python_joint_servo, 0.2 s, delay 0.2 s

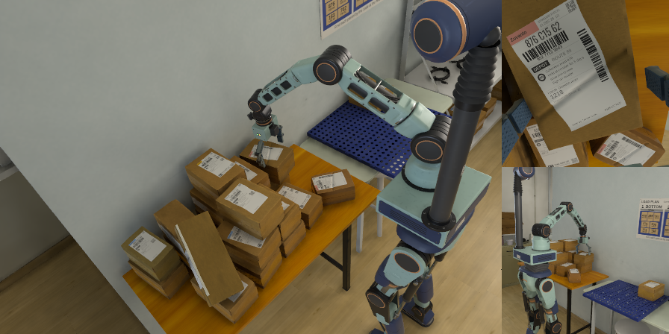R joints -13 54 0 76 -6 51 4, 620 120 935, 2 -7 -100, 22 -97 7, 138. Torso joints 452. Base. Camera -325 888 2027, 60 -41 -68, -68 -72 -16
arm.servo_j([-0.232, 0.940, 0.004, 1.323, -0.100, 0.882, 0.072])
arm.gripper.move(0.138)
torso.move(0.452)
base.move(0.000, 0.000, 0.000)

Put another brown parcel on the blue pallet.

arm.servo_j([-0.177, 0.948, 0.045, 1.326, -0.064, 0.866, 0.018])
